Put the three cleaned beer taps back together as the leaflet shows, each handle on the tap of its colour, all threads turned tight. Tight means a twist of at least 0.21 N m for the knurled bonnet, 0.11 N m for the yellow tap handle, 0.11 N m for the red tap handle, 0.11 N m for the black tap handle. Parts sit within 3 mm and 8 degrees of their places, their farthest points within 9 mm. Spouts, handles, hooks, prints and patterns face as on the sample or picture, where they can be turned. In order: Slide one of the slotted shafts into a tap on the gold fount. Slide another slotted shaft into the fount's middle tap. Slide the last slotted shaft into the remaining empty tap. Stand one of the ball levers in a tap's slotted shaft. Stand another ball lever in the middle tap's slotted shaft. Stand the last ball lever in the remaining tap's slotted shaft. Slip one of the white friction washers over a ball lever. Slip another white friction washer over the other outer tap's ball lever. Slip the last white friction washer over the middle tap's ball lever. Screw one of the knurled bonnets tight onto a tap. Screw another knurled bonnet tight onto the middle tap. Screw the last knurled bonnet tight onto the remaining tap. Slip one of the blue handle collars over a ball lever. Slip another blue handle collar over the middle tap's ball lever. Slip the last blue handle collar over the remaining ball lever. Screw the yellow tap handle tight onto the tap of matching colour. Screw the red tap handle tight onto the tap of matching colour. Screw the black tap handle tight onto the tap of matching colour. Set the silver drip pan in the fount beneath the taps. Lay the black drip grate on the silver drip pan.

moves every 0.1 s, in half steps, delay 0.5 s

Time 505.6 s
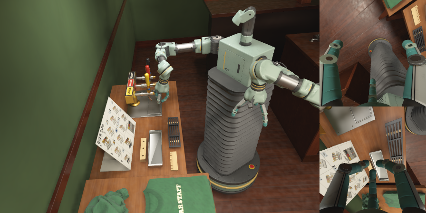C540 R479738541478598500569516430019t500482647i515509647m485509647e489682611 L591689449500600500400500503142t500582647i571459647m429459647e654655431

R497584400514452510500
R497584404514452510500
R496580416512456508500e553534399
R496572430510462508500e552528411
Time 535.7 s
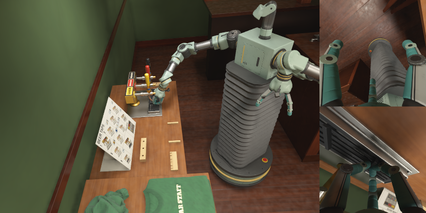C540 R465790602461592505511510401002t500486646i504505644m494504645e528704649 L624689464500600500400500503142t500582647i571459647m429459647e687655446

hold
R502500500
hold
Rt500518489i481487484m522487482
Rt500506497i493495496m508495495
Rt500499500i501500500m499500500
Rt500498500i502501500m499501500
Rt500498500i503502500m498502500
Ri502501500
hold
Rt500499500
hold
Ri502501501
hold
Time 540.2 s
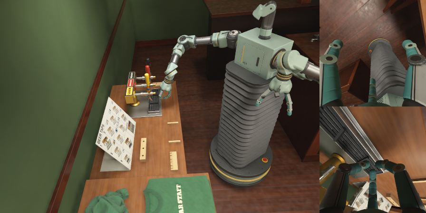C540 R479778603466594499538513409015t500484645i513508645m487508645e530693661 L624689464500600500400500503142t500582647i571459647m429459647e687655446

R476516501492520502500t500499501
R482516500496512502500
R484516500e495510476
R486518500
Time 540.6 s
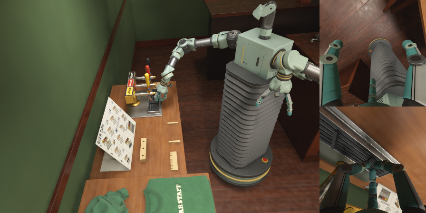C540 R471783603466594499512504401015t500484646i513508646m486508646e529699656 L624689464500600500400500503142t500582647i571459647m429459647e687655446

R490516502
R494514502
R498510500
hold
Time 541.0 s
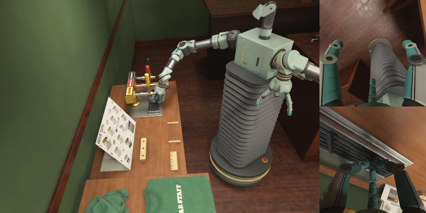C540 R467785603466594500503501400018t500483647i515508646m485508646e529701654 L624689464500600500400500503142t500582647i571459647m429459647e687655446

R502502502i501501501
Rt500505500i499500502m503498501
Ri498500502
Rt500501500i498499501m504498500
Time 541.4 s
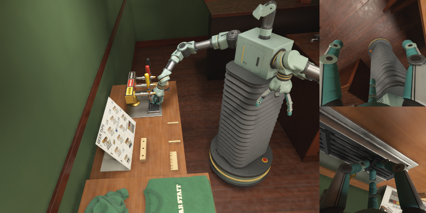C540 R465788602466594500503501400017t500483647i514507646m485508646e528703651 L624689464500600500400500503142t500582647i571459647m429459647e687655446

Ri497498501m505497499
Rm505497499
Ri497497501m505497500
Ri497497500m504498500
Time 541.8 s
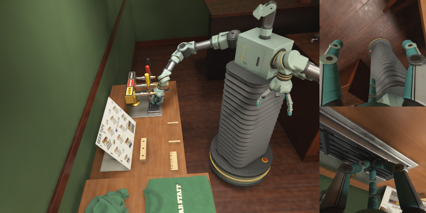C540 R465789602465594500503501400014t500484647i512507646m486508647e528703650 L624689464500600500400500503142t500582647i571459647m429459647e687655446

Ri496497500m499500500
Rt500505498i496497497m504497497
Rt500510495i491494493m510494493
Rt500515493i486491489m517491489
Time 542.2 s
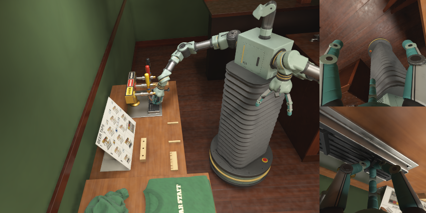C540 R465789602466594500503501400008t500484647i508506646m491505647e528703650 L624689464500600500400500503142t500582647i571459647m429459647e687655446

Rt500510495i491493493m511493493
hold
Rt500509496
Rm510493494
hold
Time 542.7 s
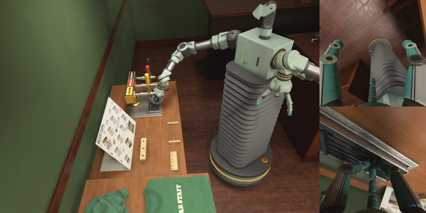C540 R465789602465594500503501400005t500484647i506505646m492504646e528703650 L624689464500600500400500503142t500582647i571459647m429459647e687655446

hold
R500496500
R500496498
hold
R500496496
R500496498
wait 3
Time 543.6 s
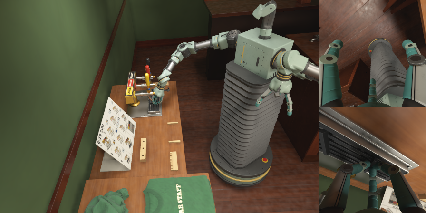C540 R465789602466594500503501400004t500485646i506505646m493504646e528703650 L624689464500600500400500503142t500582647i571459647m429459647e687655446

Rt500505498i495496497m505496497
Rt500501500i499500500m501500500
Rt500499500i501501500m499501500
Rt500497500i502501500m498501500
Rt500496499i503501499m497501499
hold
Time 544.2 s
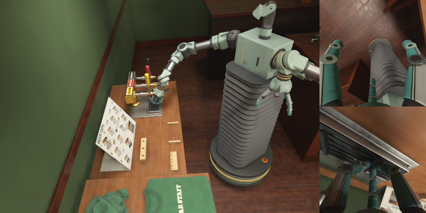C540 R465789602465594500503501400004t500485647i506505646m493504646e528703650 L624689464500600500400500503142t500582647i571459647m429459647e687655446

Rt500499500i503501500m497502500
Rt500503500i505502501m495503501
Rt500503500i505502501
Ri506502501
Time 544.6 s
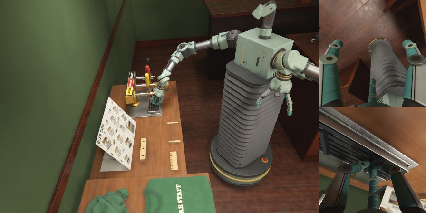C540 R465789602465594500503501400009t500482647i507506646m492505646e528703650 L624689464500600500400500503142t500582647i571459647m429459647e687655446

hold
Ri506502502
hold
hold
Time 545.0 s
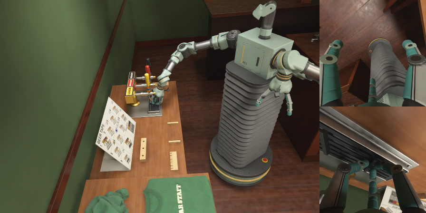C540 R465789602465594500503501400014t500483646i510507645m487508646e528703650 L624689464500600500400500503142t500582647i571459647m429459647e687655446

R506484502500498500500i506503502
R512470502502492500500
R526458501506480500500i505502502
R542454501510468500500i499499500
R556454500514460500500
R562454502518454500500
R564454502518452500500
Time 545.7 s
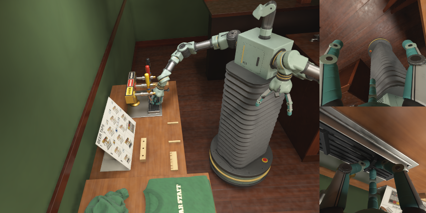C540 R465788602466594500503501400017t500483646i513508646m486509647e528703650 L624689464500600500400500503142t500582647i571459647m429459647e687655446

R564454502518452498500t500496500i503502500m496502500
R560458502516456498500t500487500i510506500m488506500
R552462503514460500500t500487500i510506500m488506500
R542470501510470500500
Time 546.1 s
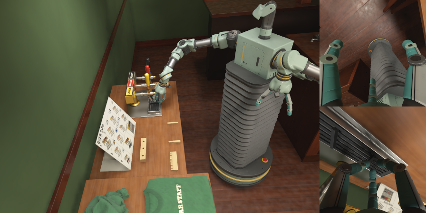C540 R472781602466594499520507402019t500483646i516509647m486509647e529696657 L624689465500600500400500503142t500582647i571459647m429459647e687655446

R530478501508478500500i504502500
R518486500
hold
R504496502
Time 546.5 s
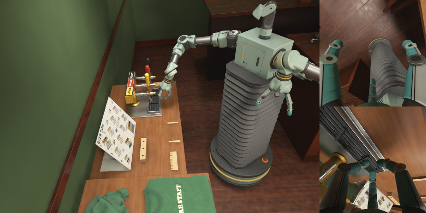C540 R480775602466594499542515411026t500479646i518511647m482510647e530692661 L624689464500600500400500503142t500582647i571459647m429459647e687655446

hold
hold
hold
hold
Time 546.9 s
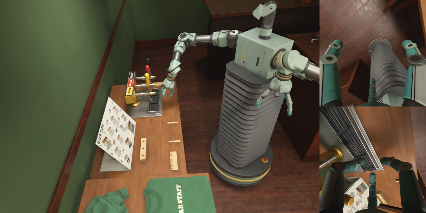C540 R486771602466594499555519419045t500470646i526515647m473515647e530689664 L624689465500600500400500503142t500582647i571459647m429459647e687655446

hold
hold
hold
hold
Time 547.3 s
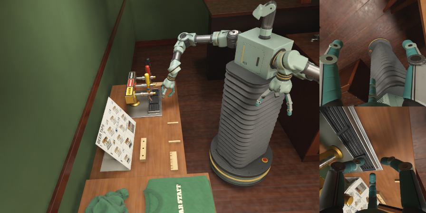C540 R486771602466594499556519419045t500470646i526515647m473515647e530689664 L624689464500600500400500503142t500582647i571459647m429459647e687655446

hold
hold
hold
hold
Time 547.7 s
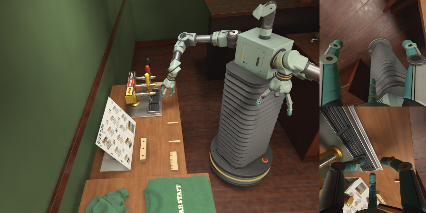C540 R486771603466594499556519419045t500470646i526515647m473515647e530689664 L624689464500600500400500503142t500582647i571459647m429459647e687655446

done
